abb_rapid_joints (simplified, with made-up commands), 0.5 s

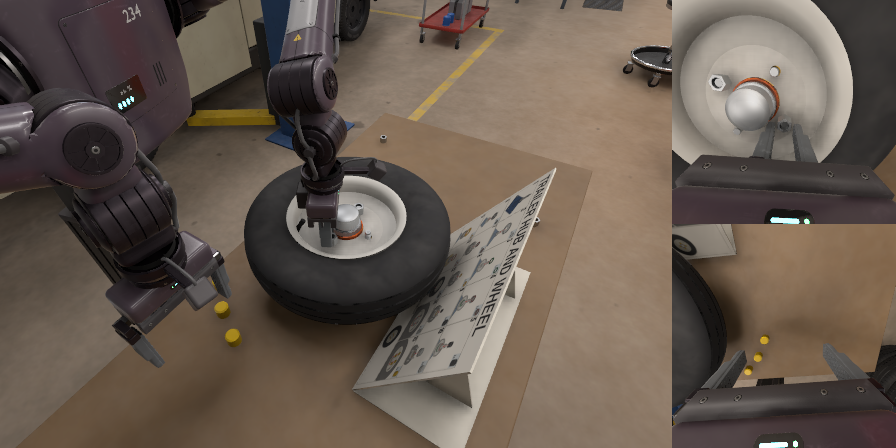R joints 133 66 -133 136 -76 10 -11, 338 -261 221, -1 1 -100, -25 -97 -1, 110. L joints 110 7 -121 99 -59 15 15, 437 0 158, 0 0 -100, 27 -96 0, 25. Torso joints 785. Base. Camera 624 -442 664, -25 66 -71, 95 32 -4
T_ROB_R: MoveAbsJ [132.8,65.9,-132.9,135.6,-76.4,10.1,-11.0], v10, fine, tool0;
T_ROB_R: g_MoveTo 110.0;
T_ROB_L: MoveAbsJ [109.5,7.4,-120.9,98.6,-59.3,15.1,15.4], v10, fine, tool0;
T_ROB_L: g_MoveTo 25.1;
Set_torso [784.7];
Set_base [0.0,0.0,0.0];

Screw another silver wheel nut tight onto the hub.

T_ROB_R: MoveAbsJ [132.7,65.9,-133.0,135.6,-76.2,9.9,-11.0], v10, fine, tool0;
T_ROB_L: MoveAbsJ [104.1,8.8,-115.0,96.0,-66.1,11.4,53.3], v50, fine, tool0;
Set_torso [785.8];
